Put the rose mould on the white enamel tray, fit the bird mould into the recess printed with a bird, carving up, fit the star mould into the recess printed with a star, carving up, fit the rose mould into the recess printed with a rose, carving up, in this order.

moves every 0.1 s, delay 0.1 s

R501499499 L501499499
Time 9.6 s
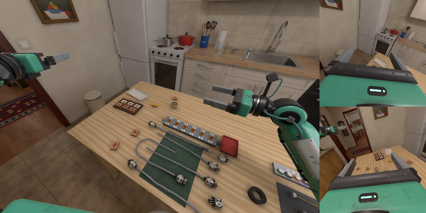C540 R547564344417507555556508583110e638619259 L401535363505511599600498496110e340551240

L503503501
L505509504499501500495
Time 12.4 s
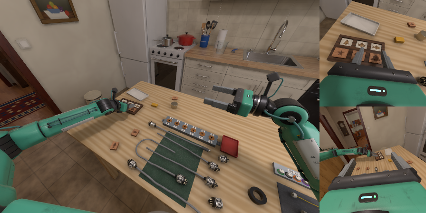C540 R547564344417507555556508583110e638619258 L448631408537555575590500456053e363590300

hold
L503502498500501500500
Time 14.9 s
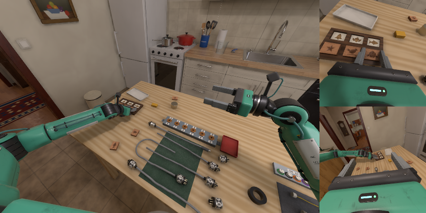C540 R547564344417507555556508583110e638619258 L452639407537556574589500455044e366594301

hold
L500497499
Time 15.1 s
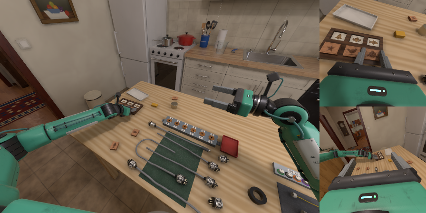C540 R547564344417507555556508583110e638619258 L452639406537556574589500455044e365594301

L500491500
L500483501
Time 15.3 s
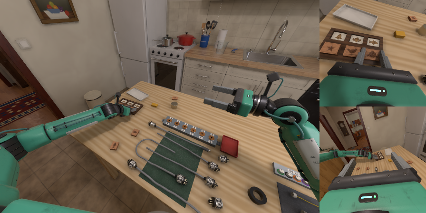C540 R547564344417507555556508583110e638619258 L452638406537556574589500455044e365594301

L501474507501498500500
L503467515500495500500
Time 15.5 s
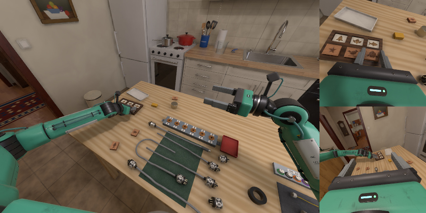C540 R547564344417507555556508583110e638619258 L452635407537556574589500455044e365592302

L506467528500493500500
L509472540500492500500
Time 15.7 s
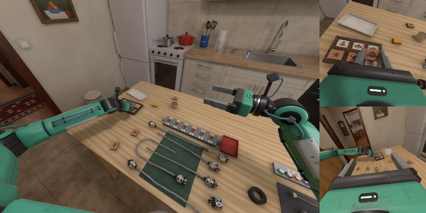C540 R547564344417507555556508583110e638619259 L452629410535556575591500458044e367591304

L511483548500493500500
L511492551501493500500
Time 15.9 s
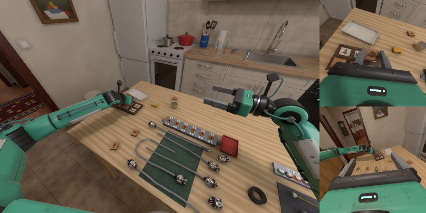C540 R547564344417507555556508583110e638619259 L454623419530556577593500463044e372590310

L511499552501493500500
L511504551501493500500
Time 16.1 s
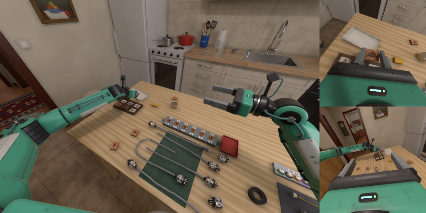C540 R547564344417507555556508583110e638619258 L456621430527556579595500468044e380590317

L509512543501493500500
L507519533501493500500
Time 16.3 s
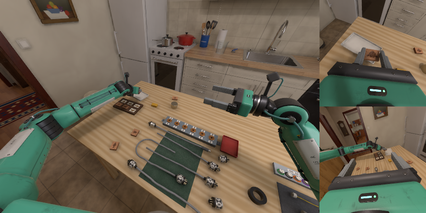C540 R547564343417507555556508583110e638619258 L459622441523556580596500472044e389590324

L503519520501494500500
L501515510
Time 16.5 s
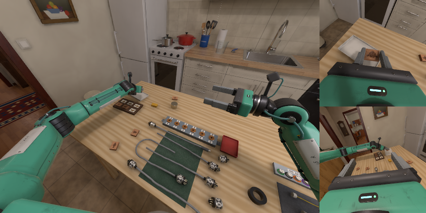C540 R546564343417507555556508583110e638619258 L460626449519555581597500477044e397592327

L499508503500498500500
hold
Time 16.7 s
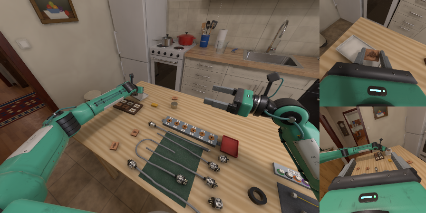C540 R546564343417507555556508583110e638619258 L461629452517555582598500480044e401593328

hold
hold
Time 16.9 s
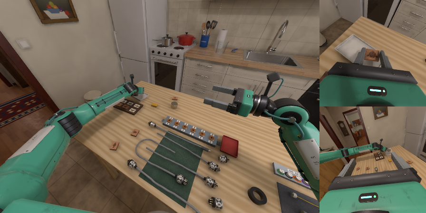C540 R546564343417507555556508583110e638619258 L461630452516555582598500481044e402593329

L499507499500501499500
L498514499500502499500
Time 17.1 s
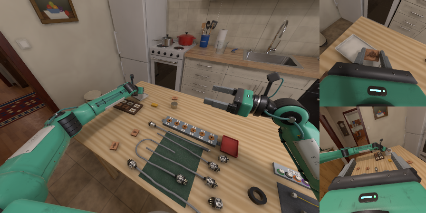C540 R546564343417507555556508583110e638619258 L461630452516555582598500481044e401593329

L498518499
L498516499500501500500
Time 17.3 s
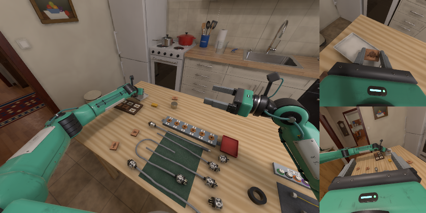C540 R546564343417507555556508583110e638619258 L460633452517555582598500479044e402595328

L500513498
L500509498
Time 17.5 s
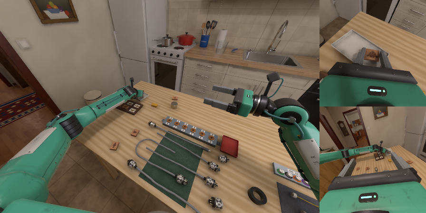C540 R547564343417507555556508583110e638619258 L460637452518555581598500479044e402596328

L500505499
L500501499500501500510
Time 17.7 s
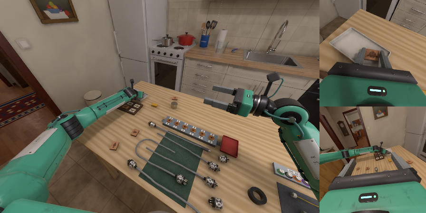C540 R546564343417507555556508583110e638619258 L460640452518555581598500479044e402597328

L500500499500501500508
hold
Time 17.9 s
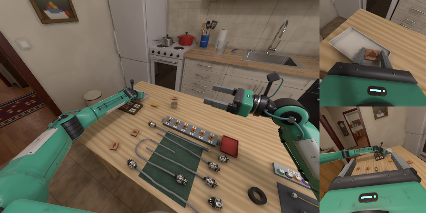C540 R546564343417507555556508583110e638619258 L460640452518555581598500478054e403597328

hold
hold
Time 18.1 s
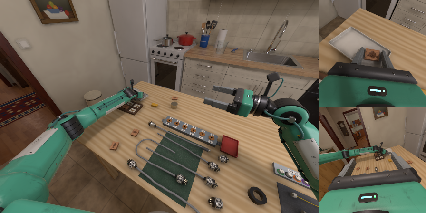C540 R546564343417507555556508583110e638619258 L460640452519555581597500478052e403597328

hold
L500492498
L499484497
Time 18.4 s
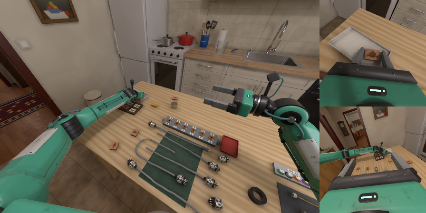C540 R546564343417507555556508583110e638619258 L460640452519555581597500478052e403597328

L496475492501502500500
L492470486501504500500
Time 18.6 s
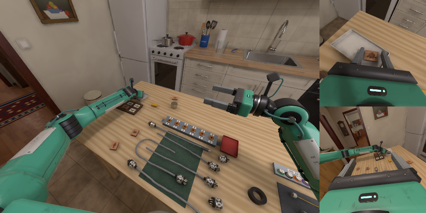C540 R546564343417507555556508583110e638619258 L460636451519555581597500477052e401596328

L486468476500506500500
L481471467500508500500e460489481
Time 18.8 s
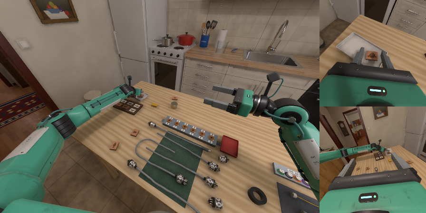C540 R546564343417507555555508583110e638619258 L458629448522555581597500474052e396593326

L476482459500508500500
L475493455500507500500
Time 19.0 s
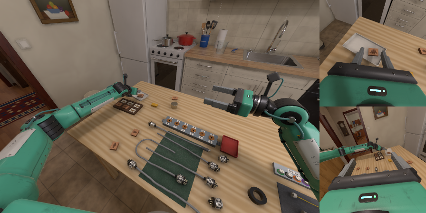C540 R546564343417507555555508583110e638619258 L453624440526555579595500468052e387591322

L475501455500507500500
L475507456500507500500
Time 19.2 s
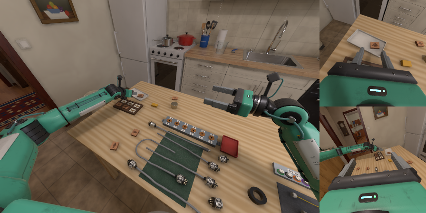C540 R547564343417507555555508583110e638619258 L448623431530555578593500464052e377590315

L478512462500506500500
L482515469499505500500
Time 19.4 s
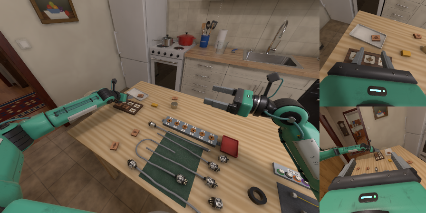C540 R547564344417507555555508583110e638619258 L443625422534555577591501460052e369588308

L488514478499504500500
L493510486500503500500
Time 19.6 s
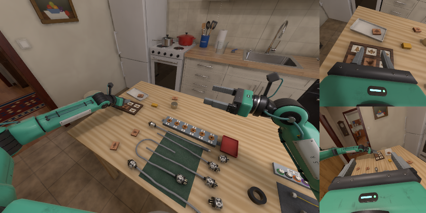C540 R547564344417507555555508583110e638619258 L439629416536555575590500457052e364587302

L498506493
hold
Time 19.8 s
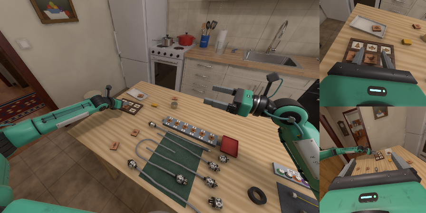C540 R547564344417507555556508583110e638619258 L438631414538555575589500455052e362587300

hold
hold
L500505499
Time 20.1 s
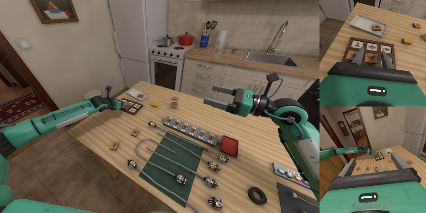C540 R547564344417507555556508583110e638619258 L438631413538555575589500455052e361587299

L500512500
L500514500
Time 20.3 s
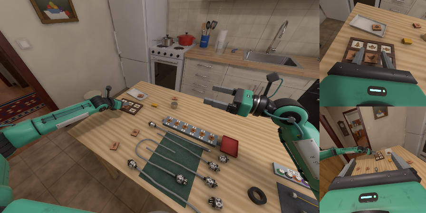C540 R547564344417507555556508583110e638619258 L438632414538555575589500455052e361587299

L500512499
L501509499
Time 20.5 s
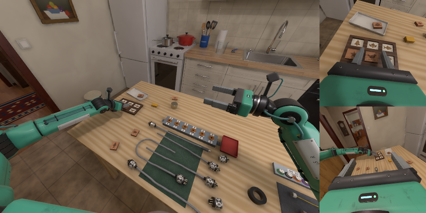C540 R547564344417507555556508583110e638619258 L438635414538555575589500455052e362589299

L501507499
hold
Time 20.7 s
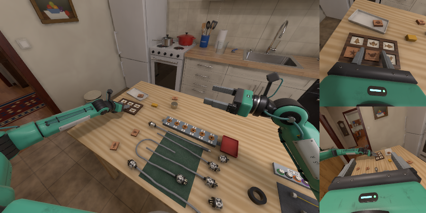C540 R547564344417507555556508583110e638619258 L438638414538555574589500455052e362590299

hold
L500499499
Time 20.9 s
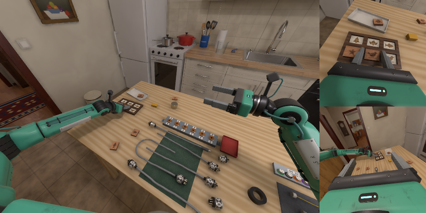C540 R547564344417507555556508583110e638619258 L438639414538555575589500455052e363590299

L500499499500500500486
hold
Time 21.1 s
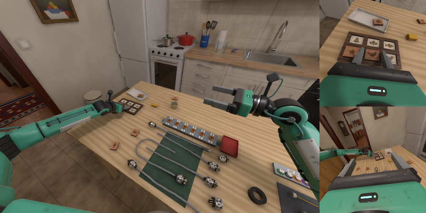C540 R547564344417507555556508583110e638619258 L438639414538555575589500455052e363590299

hold
hold
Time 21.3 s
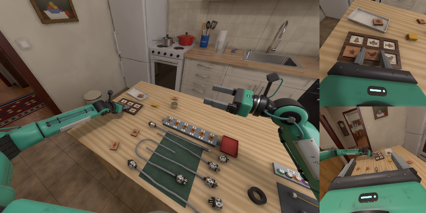C540 R547564344417507555556508583110e638619258 L438639414538555574589500455044e363590299

hold
L500499499500500500493
L500499499500500500504
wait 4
L500492499
L502484498
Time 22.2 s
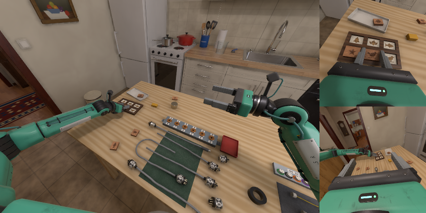C540 R547564344417507555556508583110e638619258 L438639414538555574589500455044e363590300

L511480493
L521482488
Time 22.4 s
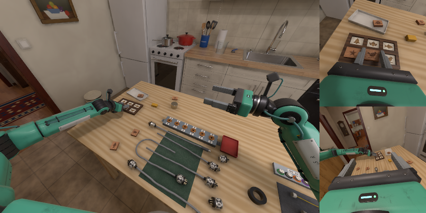C540 R547564344417507555556508583110e638619258 L438636414538555574589500455044e362589299

L529491485
L531500484
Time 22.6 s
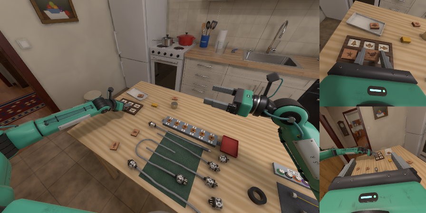C540 R547564344417507555556508583110e638619258 L443632411538555574589500455044e362589300

L522507489
L511510493
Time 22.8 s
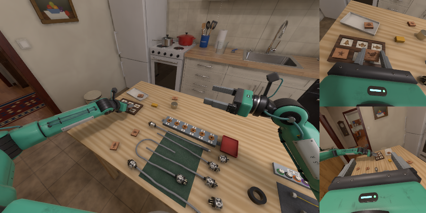C540 R547564344417507555556508583110e638619258 L449632408538555574589500455044e364591301

L503507497
hold
